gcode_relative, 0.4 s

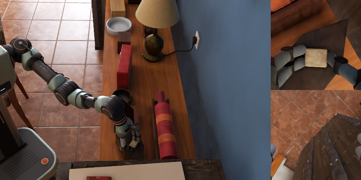R 657 -238 852, 0 0 -100, 0 100 0, 126, tips 0 -75 146, 12 74 147, -12 74 147. L 759 311 967, 38 14 -91, 24 -97 -4, 30, tips 0 24 145, 12 -23 146, -12 -23 146. Camera 1179 -199 2073, -42 51 -75, 74 68 4

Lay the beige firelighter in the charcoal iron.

T2 G91 G1 X0.0 Y0.0 Z0.0 A0.0 B0.0 C0.0 S36.7
T2 M100 (thumb) 0.0 15.9 3.9
T2 M100 (index) 0.0 -13.3 2.9
T2 M100 (middle) 0.0 -12.6 3.0
